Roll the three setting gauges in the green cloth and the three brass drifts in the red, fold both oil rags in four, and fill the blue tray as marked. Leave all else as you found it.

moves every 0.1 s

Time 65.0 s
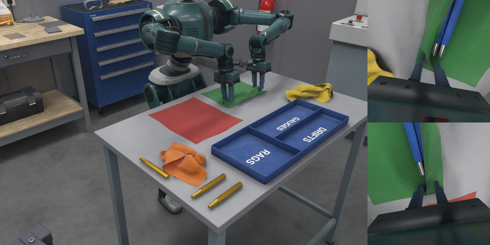C529 R544662587511599489567484427028e481584551 L582662619507599492433511573028e621597684

R500503500 L500504500
L500503500
hold
L500500500
R500501500
hold
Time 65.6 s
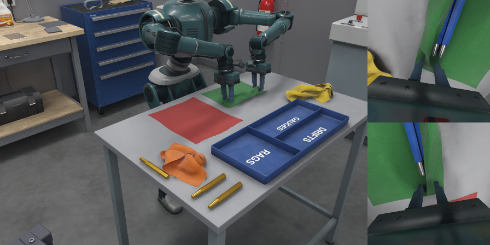C529 R544662587511599488567484427028e481585551 L582663619507599493433510573028e621598684

R500500500501501501494 L500500500500500500494
L500500499500501500500
hold
hold
hold
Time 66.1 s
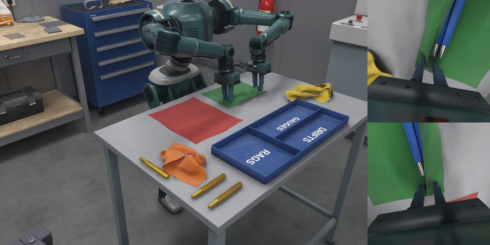C529 R544662587510599489566486427022e481585551 L582663619507599493433510574022e621598684

R500501500500500500492 L500500500501500500492
hold
L500500500500500500500
hold
R500499500500500500494 L500500500500500500494
